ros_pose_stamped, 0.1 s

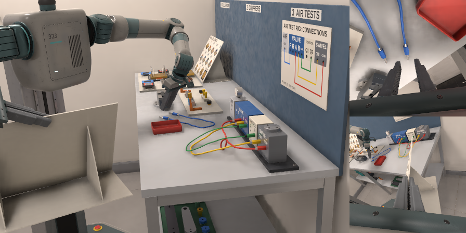R 524 -424 1163, 14 86 -49, 76 -41 -50, 3. L 260 434 929, -50 4 -86, -9 -100 0, 34. Base. Camera 1332 -977 1450, -56 77 -31, 82 57 -6
right_pose: {position: {x: 0.5238, y: -0.4240, z: 1.1627}, orientation: {x: -0.797, y: -0.333, z: -0.268, w: 0.427}}
right_gripper: {position: 0.0028}
left_pose: {position: {x: 0.2603, y: 0.4341, z: 0.9287}, orientation: {x: -0.964, y: 0.042, z: 0.261, w: 0.012}}
left_gripper: {position: 0.0336}
base: {forward: 0.0000, left: 0.0000, turn_left: 0.000}

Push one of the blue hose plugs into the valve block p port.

right_pose: {position: {x: 0.5236, y: -0.4240, z: 1.1633}, orientation: {x: -0.797, y: -0.332, z: -0.267, w: 0.429}}
right_gripper: {position: 0.0000}
left_pose: {position: {x: 0.2623, y: 0.4337, z: 0.9056}, orientation: {x: -0.965, y: 0.042, z: 0.259, w: 0.012}}
base: {forward: 0.0001, left: 0.0001, turn_left: 0.000}
